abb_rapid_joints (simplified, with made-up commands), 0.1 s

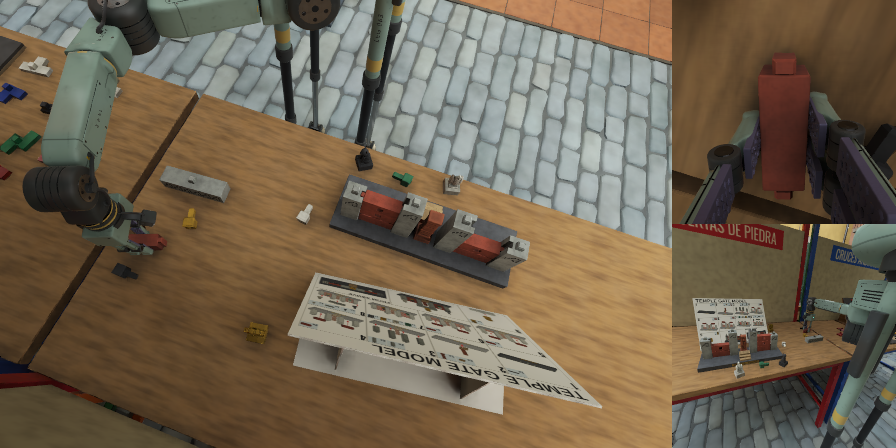R joints 57 91 -89 81 -89 91 -88, 795 -170 27, 0 0 -100, 93 38 0, 28. Torso joints 617. Base. Camera 891 274 761, -36 -8 -93, -34 94 5
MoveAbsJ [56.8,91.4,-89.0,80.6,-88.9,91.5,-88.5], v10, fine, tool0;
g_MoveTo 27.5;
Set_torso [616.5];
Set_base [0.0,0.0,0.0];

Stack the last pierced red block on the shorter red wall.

MoveAbsJ [56.9,92.1,-88.4,82.5,-88.3,92.1,-86.4], v80, fine, tool0;
g_MoveTo 19.6;
Set_base [-0.2,0.1,0.0];
